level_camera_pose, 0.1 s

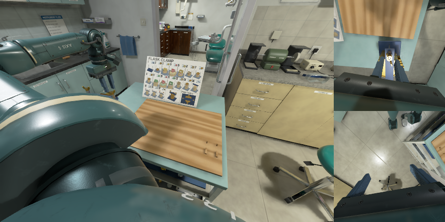R 428 190 -47, 0 100 0, -64 0 77, 110. L -281 286 511, 0 100 0, -45 0 -89, 28. Base. Head 50 40. Camera 515, 0 65 76, 100 0 0
R607547238500600500436500577110 L430572378500600500455500411028 B500500500 E500500

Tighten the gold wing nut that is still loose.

L426569379500600500489500401028
